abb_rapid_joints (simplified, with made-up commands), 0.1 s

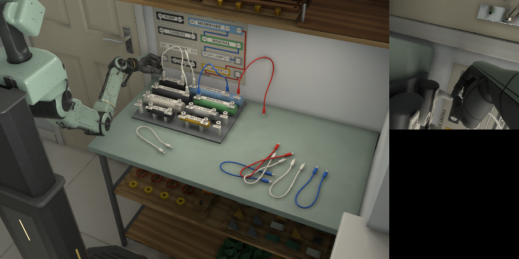R joints -17 34 72 -47 -52 -24, 856 55 111, 43 -79 -44, 88 47 2, 0, tips 16 48 128, 26 60 128, 8 53 83, -13 49 74. Torso joints 582. Base. Camera -678 -902 1249, 67 35 -65, 43 -90 -4
MoveAbsJ [-16.6,34.5,72.2,-47.5,-52.5,-24.0], v10, fine, tool0;
g_MoveTo 0.0;
Set_thumb [15.6,48.2,127.8];
Set_index [25.9,60.5,128.3];
Set_middle [7.8,52.5,83.5];
Set_ring [-13.4,48.9,74.2];
Set_torso [582.3];
Set_base [0.0,0.0,0.0];

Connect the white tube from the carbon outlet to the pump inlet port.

MoveAbsJ [-16.3,34.6,72.7,-47.1,-53.0,-25.0], v20, fine, tool0;
Set_thumb [22.5,54.2,125.5];
Set_index [26.1,58.4,128.1];
Set_middle [7.6,52.7,84.0];
Set_ring [-13.4,48.9,74.6];
Set_base [0.1,0.0,0.0];
